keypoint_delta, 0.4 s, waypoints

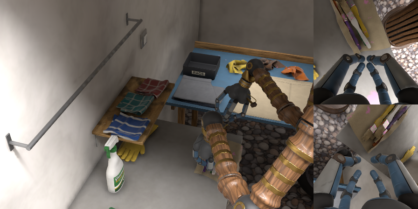R 326 1189 1531, -43 90 -13, -87 -37 32, 48, tips 0 -33 179, 34 0 179, 0 34 179, -34 0 179. L 206 1189 1199, 4 98 21, 100 -3 -2, 14, tips 0 17 179, 17 0 179, 0 -16 178, -17 0 178. Base. Camera 2206, -1 59 81, 100 1 0

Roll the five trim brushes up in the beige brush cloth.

R500500500497498501505501498t500500500i501500500m500500500r500500500 L516519476493508514409469540t500522500i524500500m500476500r477500500 B500500500
